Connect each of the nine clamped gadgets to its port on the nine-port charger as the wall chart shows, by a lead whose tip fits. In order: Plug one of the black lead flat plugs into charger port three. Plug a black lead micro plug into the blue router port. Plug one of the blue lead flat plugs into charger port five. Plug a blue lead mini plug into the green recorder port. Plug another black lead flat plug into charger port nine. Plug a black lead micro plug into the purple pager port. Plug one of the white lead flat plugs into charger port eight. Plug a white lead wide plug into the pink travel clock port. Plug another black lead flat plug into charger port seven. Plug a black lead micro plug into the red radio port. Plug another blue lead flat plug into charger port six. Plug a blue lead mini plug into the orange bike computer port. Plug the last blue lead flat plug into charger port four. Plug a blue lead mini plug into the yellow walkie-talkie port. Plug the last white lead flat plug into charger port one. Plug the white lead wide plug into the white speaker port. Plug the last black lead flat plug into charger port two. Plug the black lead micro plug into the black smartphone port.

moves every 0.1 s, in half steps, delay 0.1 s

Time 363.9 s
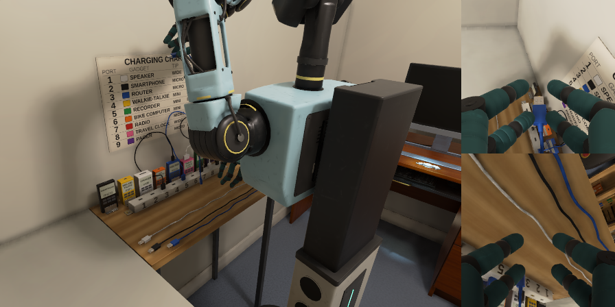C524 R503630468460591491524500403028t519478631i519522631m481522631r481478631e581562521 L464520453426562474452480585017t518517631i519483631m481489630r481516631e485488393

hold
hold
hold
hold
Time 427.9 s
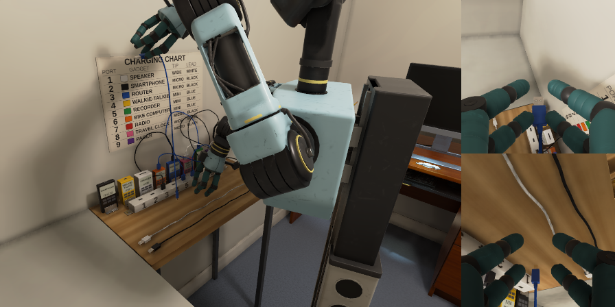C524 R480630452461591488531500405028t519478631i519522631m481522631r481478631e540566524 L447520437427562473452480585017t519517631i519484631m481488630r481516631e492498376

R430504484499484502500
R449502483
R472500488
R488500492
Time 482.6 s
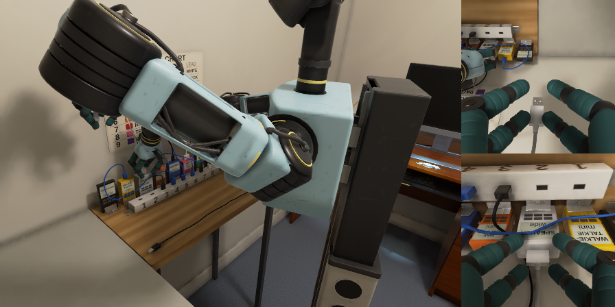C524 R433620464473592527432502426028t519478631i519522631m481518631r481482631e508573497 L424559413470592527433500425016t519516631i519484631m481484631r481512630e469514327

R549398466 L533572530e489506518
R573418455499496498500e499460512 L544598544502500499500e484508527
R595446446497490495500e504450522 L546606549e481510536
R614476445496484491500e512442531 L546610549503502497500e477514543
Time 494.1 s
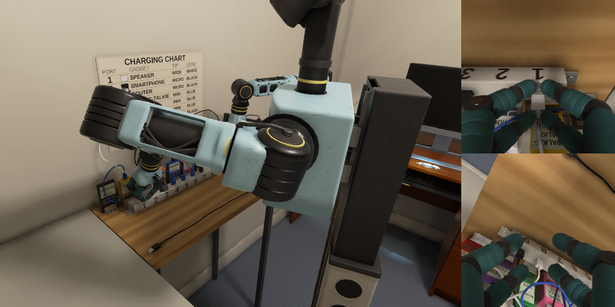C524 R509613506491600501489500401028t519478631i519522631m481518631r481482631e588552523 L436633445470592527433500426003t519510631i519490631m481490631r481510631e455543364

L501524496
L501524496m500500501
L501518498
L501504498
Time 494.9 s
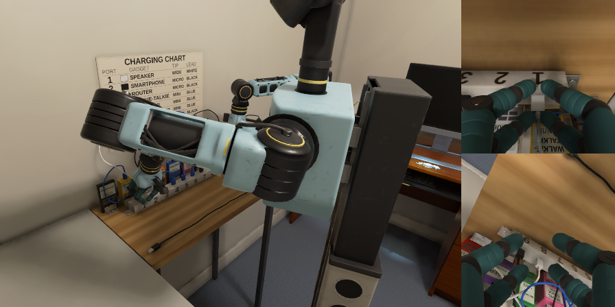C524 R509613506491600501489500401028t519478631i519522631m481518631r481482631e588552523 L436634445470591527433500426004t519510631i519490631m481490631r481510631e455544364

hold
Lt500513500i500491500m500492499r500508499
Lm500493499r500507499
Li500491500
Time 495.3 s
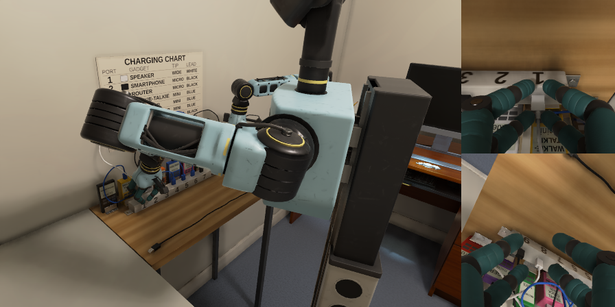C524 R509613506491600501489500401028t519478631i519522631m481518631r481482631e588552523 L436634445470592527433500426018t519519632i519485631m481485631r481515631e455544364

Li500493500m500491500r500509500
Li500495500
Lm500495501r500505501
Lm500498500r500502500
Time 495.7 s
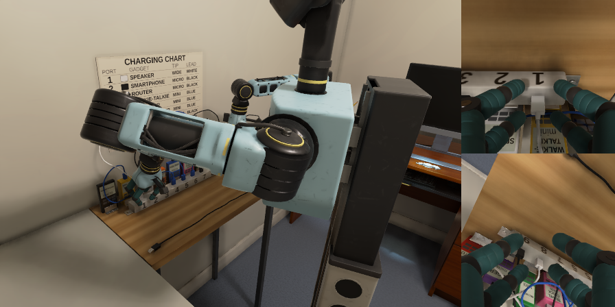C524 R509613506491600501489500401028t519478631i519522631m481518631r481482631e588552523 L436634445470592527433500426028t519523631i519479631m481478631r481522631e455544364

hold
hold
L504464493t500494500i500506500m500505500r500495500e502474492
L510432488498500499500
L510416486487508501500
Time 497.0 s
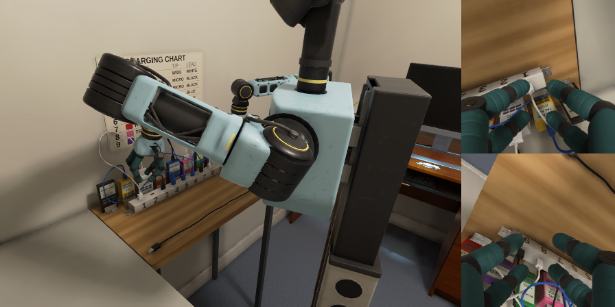C524 R509613506491600501489500401028t519478631i519522631m481518631r481482631e588552523 L440611437475597500417479449016t519516631i519484631m481484631r481516631e458531365

L519500449461528497500
L517508449459528497500
L517512449459528497500
L516516451461528497500
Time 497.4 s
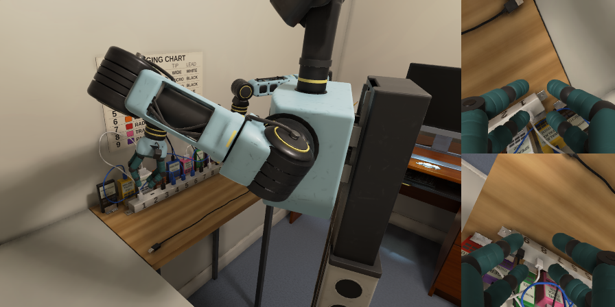C524 R509613506491600502489501401028t519478631i519522631m481518631r481482631e588552523 L443611428475595482409471469017t519516631i519483631m481483631r481517631e459528367

L516516453461526497500
L513518454461526499500
L513520454461526499500
L513522456461528497500
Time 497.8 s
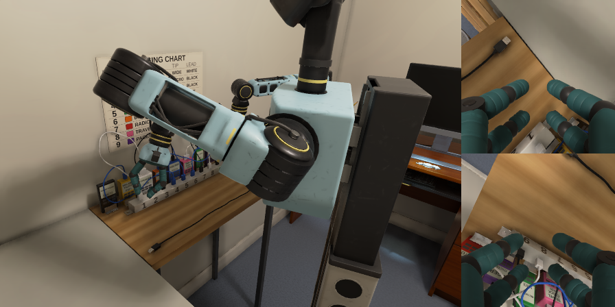C524 R509613506491600502489501401028t519478631i519522631m481518631r481482631e588552523 L446614420472589464406467492017t519516631i519483631m481483631r481517631e460529370

L513522456461526497500e510508530
L515522456463526498500
L514524458463526498500
L516526459463528498500
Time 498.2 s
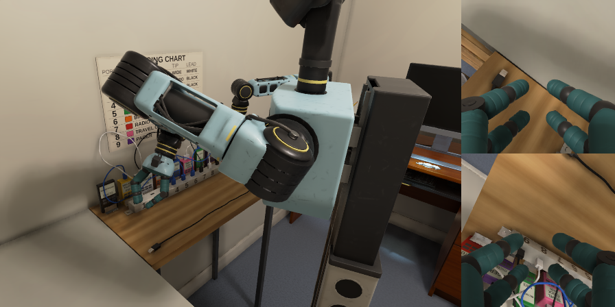C524 R509613506491600502489501401028t519478631i519522631m481518631r481482631e588552523 L447618412466580450406469515017t519516631i519483631m481483631r481517631e462531375

L516528461461528497500
L517530463461526497500
L518532466461526497500
L520536468463526498500
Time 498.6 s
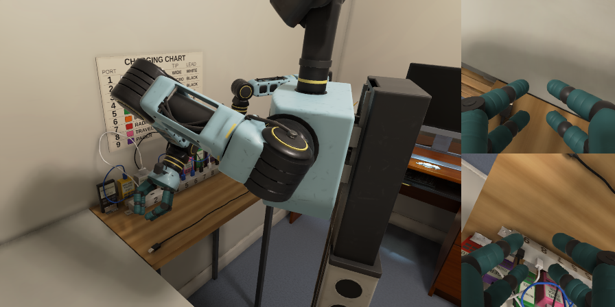C524 R509613506491600502489501401028t519478631i519522631m481518631r481482631e588552523 L450623405458567439410477536017t519516631i519483631m481483631r481517631e463535381

L519538470463528498500e507554533
L520542475463528498500e509560534
L520546483463528498500e510574532
L519548493465526498500e515578534
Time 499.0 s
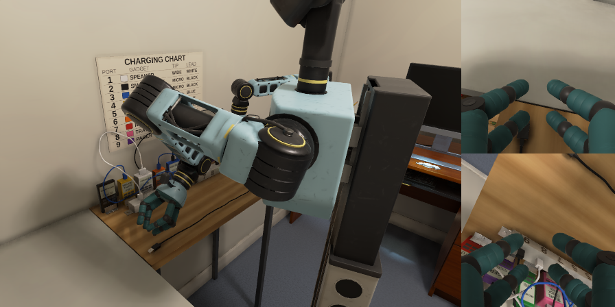C524 R509613506491600502489501401028t519478631i519522631m481518631r481482631e588552523 L453630400447551432418490557017t519516631i519483631m481483631r481517631e465546388

L520546502467524499500e517580526
L514530502477516500500e513560518
L508514500
L502504499
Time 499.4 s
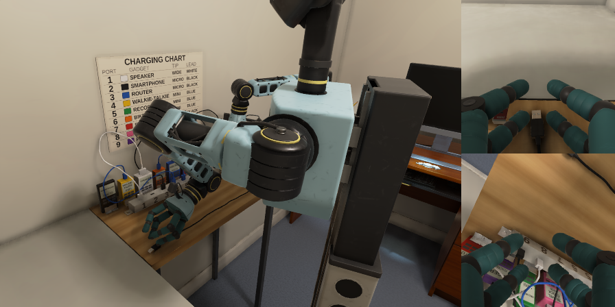C524 R509613506491600501489500401028t519478631i519522631m481518631r481482631e588552523 L455636401440541431425500566017t519516631i519483631m481483631r481517631e467556392

hold
hold
L505512504500490500500e501526498
L507524506500482500500e502548494
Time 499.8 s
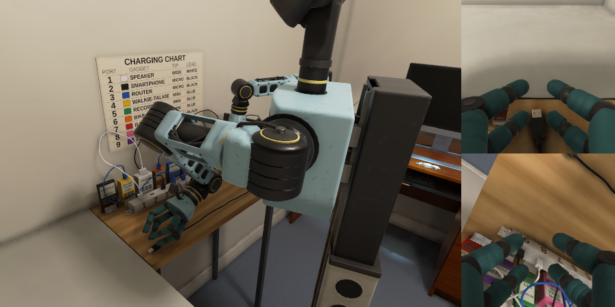C524 R509613506491600501489500401028t519478631i519522631m481518631r481482631e588552523 L455636401440541431425501566017t519516631i519483631m481483631r481517631e467557392

L507532506500482500500
L502528501
L502520499
hold
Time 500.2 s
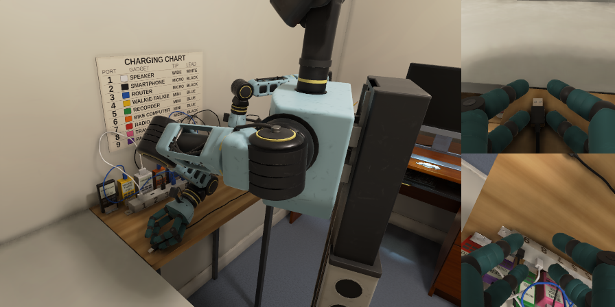C524 R509613506491600502489501401028t519478631i519522631m481518631r481482631e588552523 L456641402446540426419501559017t519516631i519483631m481483631r481517631e468564391

hold
hold
hold
Lm500515495r500486496
Lm500516494r500484494
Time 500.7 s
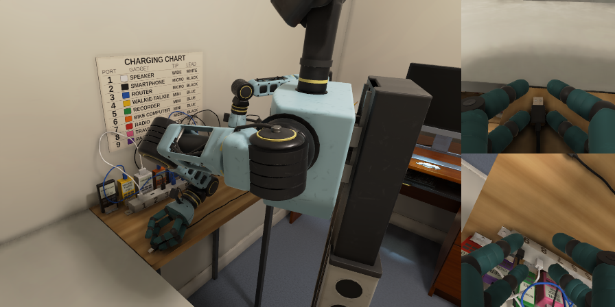C524 R509613506491600501489500401028t519478631i519522631m481518631r481482631e588552523 L456642402446540426419500559017t519516631i519483631m481484631r481517631e468565392

Lm500514494
Lm500509496r499486494
Lr499487495
Lr499487495
Lr499487495
Lm501509496r498488495
Lm501509496r498488495
Lm501509496r498489496
Lm501509496r498489496
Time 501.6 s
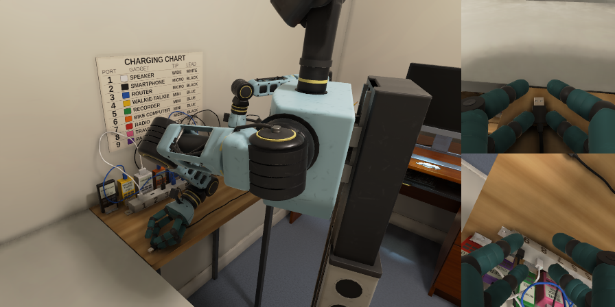C524 R509613506491600502489500401028t519478631i519522631m481518631r481482631e588552523 L456642402446540426419500559017t519516631i519483631m481488629r481516631e468565392

Lm501509496r497489496
Lm501509496r497490496
Rm500504500r500496500 L502498499m501509497r497490497
L503468503m502508497r497491497
L502430509502502499500m502509497r496490497
L498394514507508498500m502510496r496490497
L491376516509514498500m502510496r496491497e481394478
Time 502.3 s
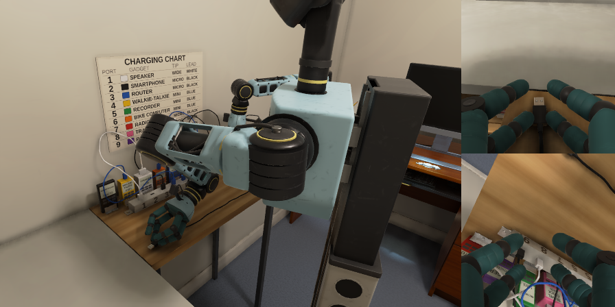C524 R509613506491600501489500401028t519478631i519522631m481522631r481479631e588552523 L456637403446541427420500559017t519516631i519483631m481488630r481516631e467562391

L484368518511516497500m502510496r496491497e493374479
L477366521513516499500m502510496r495491497e509362482
L475368522513516499500m503510496r495491497e521362477
L472368523513518499500m503510496r495491497e533364472
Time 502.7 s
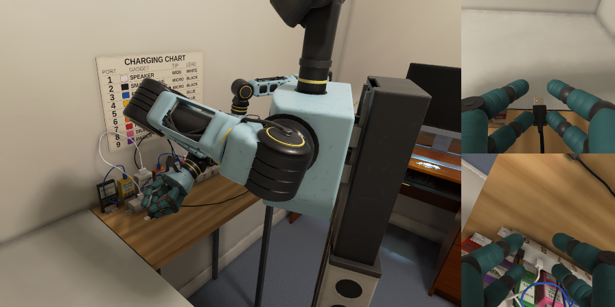C524 R509613506491600501489500401028t519478631i519522631m481522631r481478631e588552523 L454616406440547435425497566017t519516631i519483631m481489630r481516631e465541387

L471370523511518497500e532382461
L468370524511518497500e536392454
L470372525513518498500e539406451
L471372527513518498500e535420450
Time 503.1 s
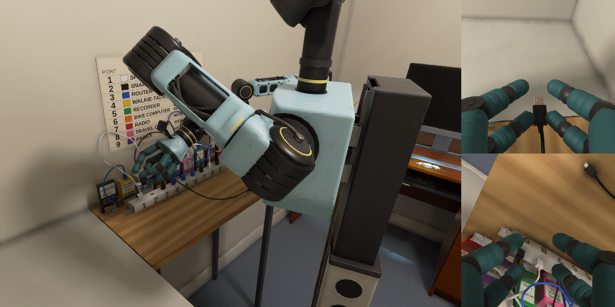C524 R509613506491600501489500401028t519478631i519522631m481522631r481478631e588552523 L448593411435553446433493574017t519516631i519483631m481489630r481516631e470519380

L475372530513518499500e529438450
L478376531513516499500e522454454
L485388531513516499500e519466462
L489400530511514499500e518472472
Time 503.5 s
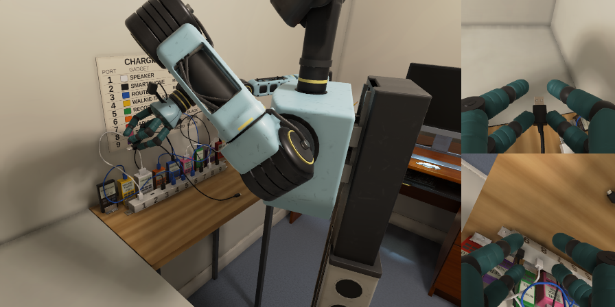C524 R509613506491600501489500401028t519478631i519522631m481522631r481478631e588552523 L443568418430558459442487580017t519516631i519483631m481489630r481516631e476505369

L496414530509512498500
L499424527508510500500
L503436526508510500500
R496500493 L505442524506510500500
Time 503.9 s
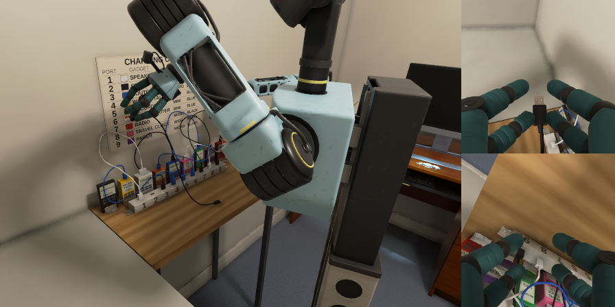C524 R509613506491600501489500401028t519478631i519522631m481522631r481478631e588552523 L442555423428561467447483583017t519516631i519483631m481489630r481516631e478503367

R473510471500492506500 L506446523506508500500
R449522446498486514500 L508448521504506499500
R435532421499480518500 L508450521504504501500
R437534407498480520500 L508452521e520490516
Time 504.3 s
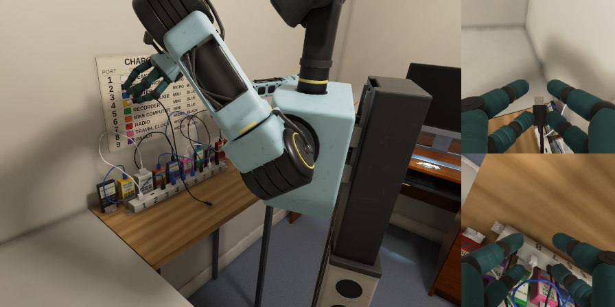C524 R505615503488599501493500400028t519478631i519522631m481522631r481478631e584553525 L443545428427563472451480585017t519516631i519483631m481489630r481516631e480501367

R445534397498478522500 L509452519e522490519
R452534392498478522500 L510454517e522492519
R457532390498478522500 L511454513
R461532389498480520500 L509456513
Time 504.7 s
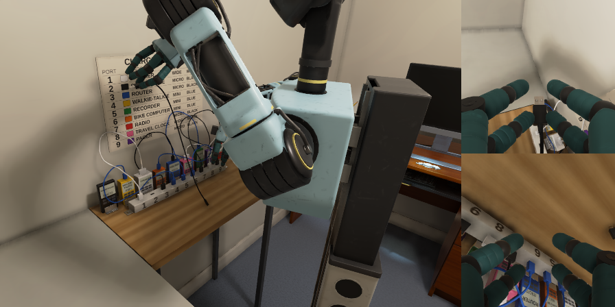C524 R494621486476597498505499400028t519478631i519522631m481522631r481478631e571558528 L444537432427563473452480585017t519516631i519483631m481489630r481516631e484499370

R466532388498482520500 L509458513
R472530390497482518500e414542488 L509458511
R483524399497484516500e423536484 L511458512
R493518415498486514500 L512456510
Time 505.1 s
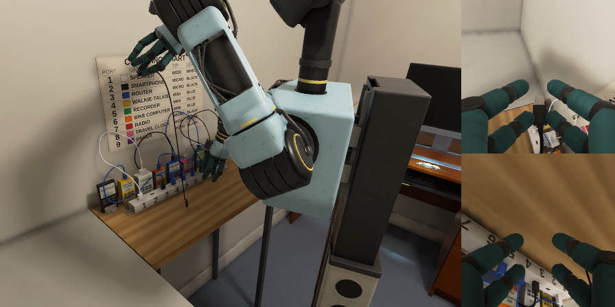C524 R486627465465594494518500402028t519478631i519522631m481522631r481478631e552567527 L446528435427563474452480585017t519516631i519483631m481489630r481516631e487499373

R504512430 L512456510
R507508446498494508500 L510458509
R508506467 L507472504
L504486501
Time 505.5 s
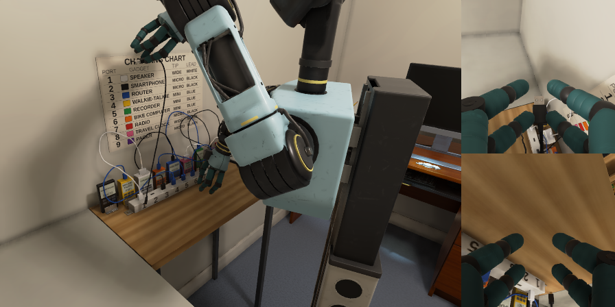C524 R486629455461592491523501403028t519478631i519522631m481522631r481478631e546570525 L447522437427563474452480585017t519516631i519483631m481489630r481516631e490498376

R502500494
L501498496
hold
hold
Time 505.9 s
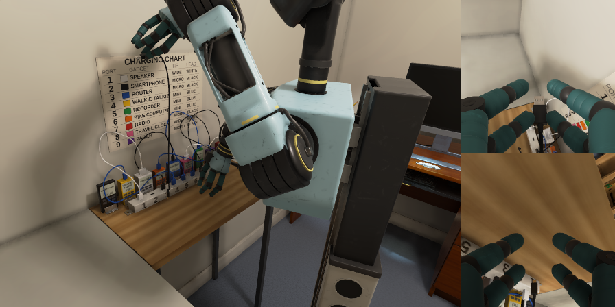C524 R486630453460591491524500403028t519478631i519522631m481522631r481478631e545571524 L448520438426562474452480585017t519516631i519483631m481489630r481516631e490498376

hold
hold
hold
hold
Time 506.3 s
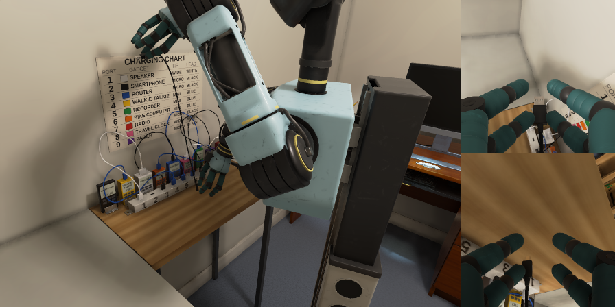C524 R486630453460591490524500403028t519478631i519522631m481522631r481478631e545571524 L448520437426562474452480585017t519516631i519483631m481489630r481516631e490498376

hold
hold
hold
hold
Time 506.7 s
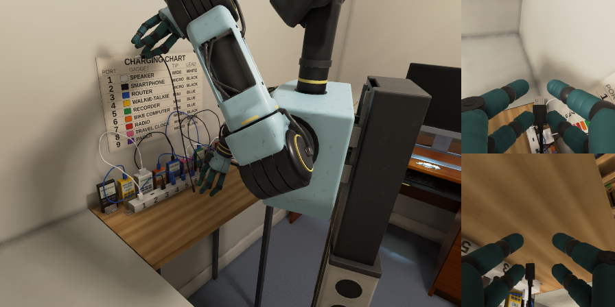C524 R486630453460591491524500403028t519478631i519522631m481522631r481478631e545571524 L448520437426562474452480585017t519516631i519483631m481489630r481516631e490498376

hold
hold
hold
hold
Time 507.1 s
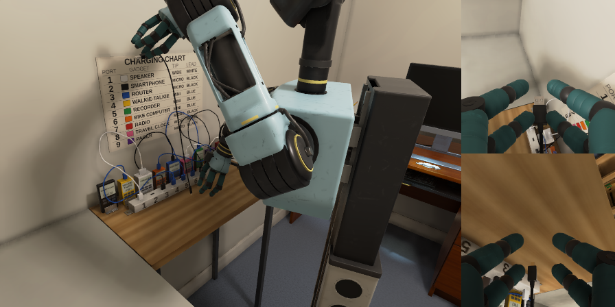C524 R486630453460591491524500403028t519478631i519522631m481522631r481478631e545571524 L448520437426562474452480585017t519516631i519483631m481489630r481516631e490498376

hold
hold
hold
hold
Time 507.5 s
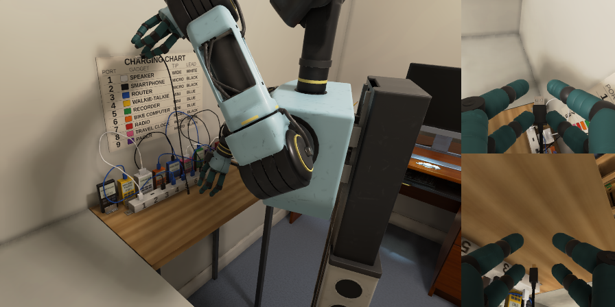C524 R486630453460591491524500403028t519478631i519522631m481522631r481478631e545571524 L448520437426562474452480585017t519516631i519483631m481489630r481516631e490498376

hold
hold
hold
hold
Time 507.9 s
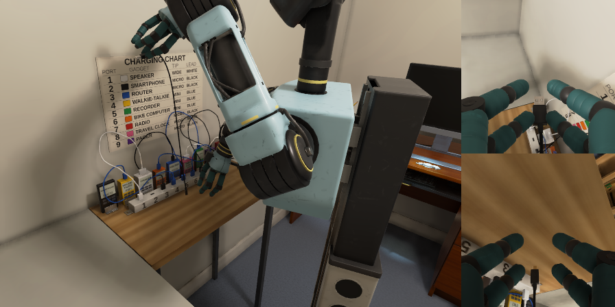C524 R486630453460591491524500403028t519478631i519522631m481522631r481478631e545571524 L448520437426562474452480585017t519516631i519483631m481489630r481516631e490498376

hold
hold
hold
hold
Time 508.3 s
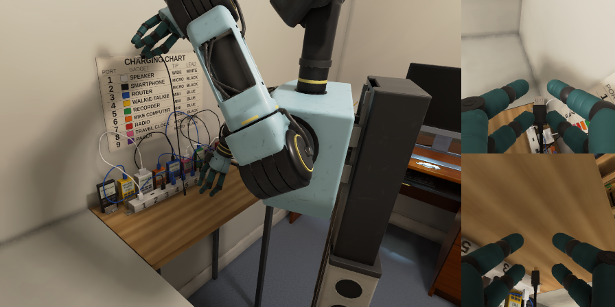C524 R486630453460591491524500403028t519478631i519522631m481522631r481478631e545571524 L448520437426562474452480585017t519516631i519483631m481489630r481516631e490498376

hold
hold
hold
hold
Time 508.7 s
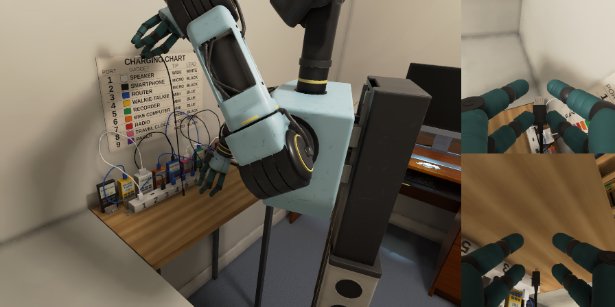C524 R486630453460591491524500403028t519478631i519522631m481522631r481478631e545571524 L448520437426562474452480585017t519516631i519483631m481489630r481516631e490498376

hold
hold
hold
hold
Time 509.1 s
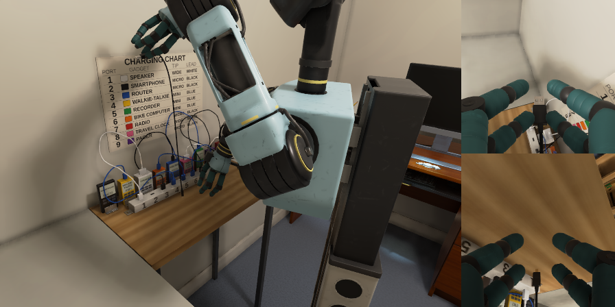C524 R486630453460591491524500403028t519478631i519522631m481522631r481478631e545571524 L448520437426562474452480585017t519516631i519483631m481489630r481516631e490498376

hold
hold
hold
hold
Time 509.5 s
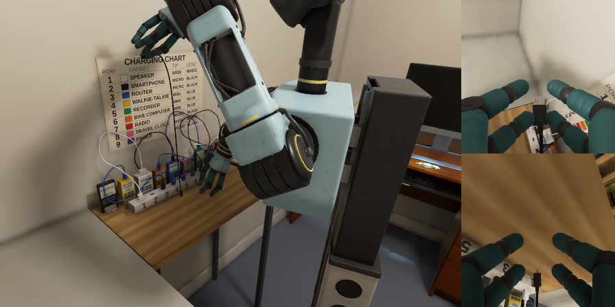C524 R486630453460591491524500403028t519478631i519522631m481522631r481478631e545571524 L448520437426562474452480585017t519516631i519483631m481489630r481516631e490498376

hold
hold
hold
hold
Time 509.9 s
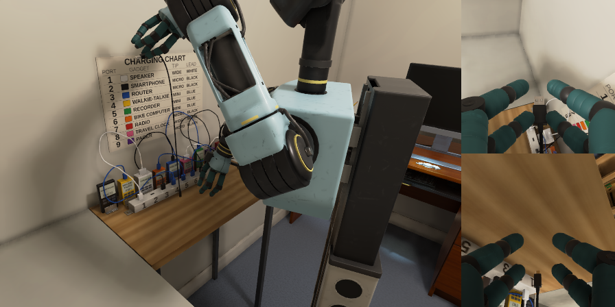C524 R486630453460591491524500403028t519478631i519522631m481522631r481478631e545571524 L448520437426562474452480585017t519516631i519483631m481489630r481516631e490498376

hold
hold
hold
hold
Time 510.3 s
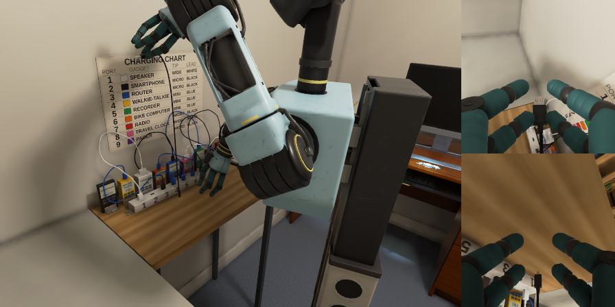C524 R486630453460591491524500403028t519478631i519522631m481522631r481478631e545571524 L448520437426562474452480585017t519516631i519483631m481489630r481516631e490498376

hold
hold
hold
hold
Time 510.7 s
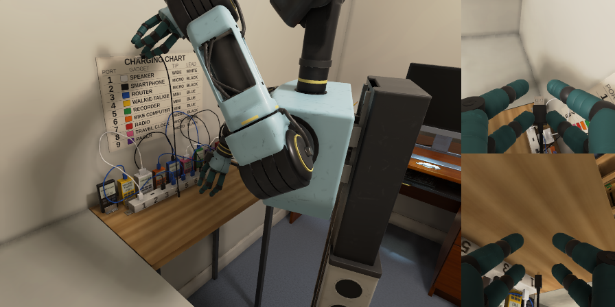C524 R486630453460591491524500403028t519478631i519522631m481522631r481478631e545571524 L448520437426562474452480585017t519516631i519483631m481489630r481516631e490498376

hold
hold
hold
hold
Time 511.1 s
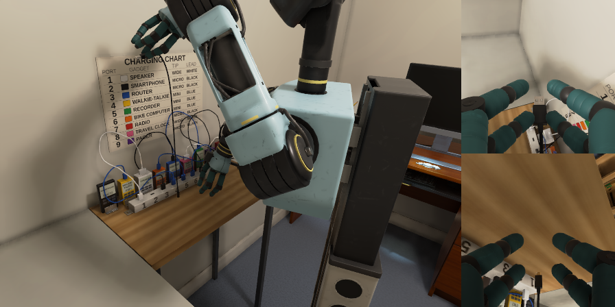C524 R486630453460591491524500403028t519478631i519522631m481522631r481478631e545571524 L448520437426562474452480585017t519516631i519483631m481489630r481516631e490498376

hold
hold
hold
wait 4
R468500489
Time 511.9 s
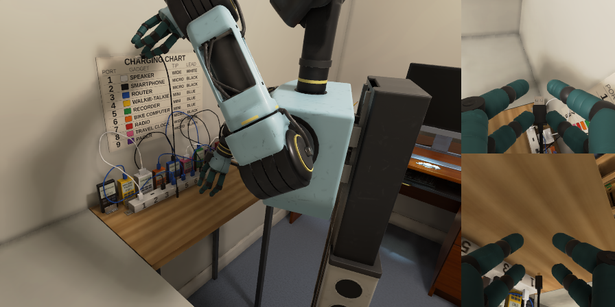C524 R486630453460591491524500403028t519478631i519522631m481522631r481478631e545571524 L448520437426562474452480585017t519516631i519483631m481489630r481516631e490498376

R437500480
R414500473501500498500
R414500473
R428500477
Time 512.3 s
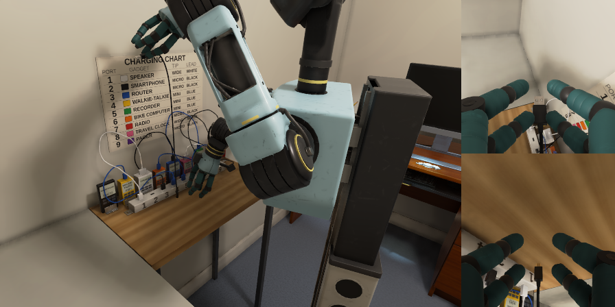C524 R476630450461591491524500403028t519478631i519522631m481522631r481478631e538573521 L447520437426562474452480585017t519516631i519483631m481489630r481516631e490498376

R447500483
R470500489
hold
hold
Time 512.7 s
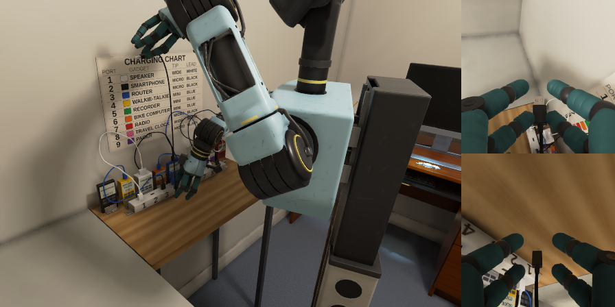C524 R467631448461592491524500403028t519478631i519522631m481522631r481478631e529574517 L448520437426562474452480585017t519516631i519483631m481489630r481516631e490498376

hold
R501498498
hold
hold
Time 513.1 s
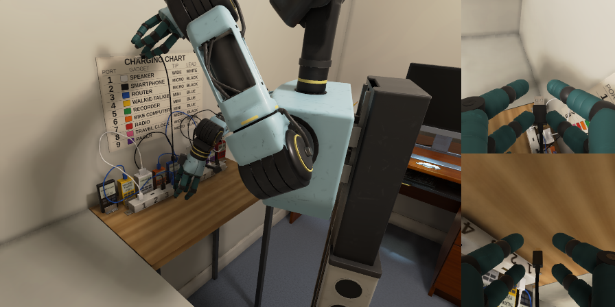C524 R467631448461591491524500403028t519478631i519522631m481522631r481478631e529574517 L448520437426562474452480585017t519516631i519483631m481489630r481516631e490498376

hold
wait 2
R501500498
R499500498500498500500
R496502499499496502500
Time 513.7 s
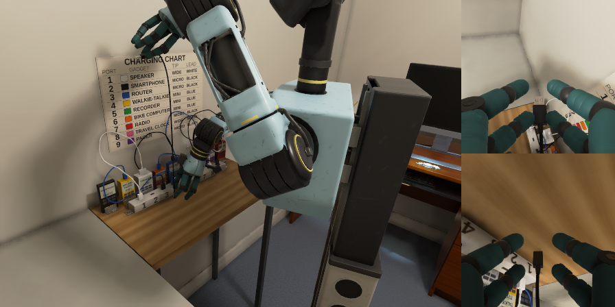C524 R466631448460591491524500403028t519478631i519522631m481522631r481478631e529574517 L448520437426562474452480585017t519516631i519483631m481489630r481516631e490498376

hold
hold
hold
hold
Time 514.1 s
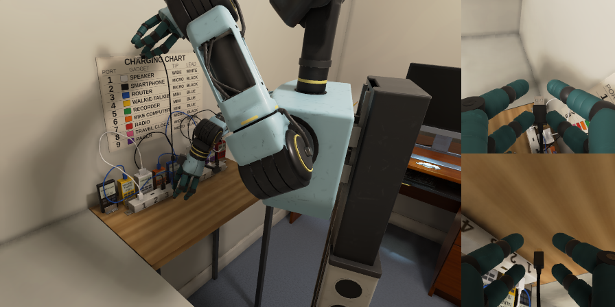C524 R466631448460591490525500403028t519478631i519522631m481522631r481478631e530574517 L448520437426562474452480585017t519516631i519483631m481489630r481516631e490498376

R499498496501498498500
R497498495
hold
hold
hold
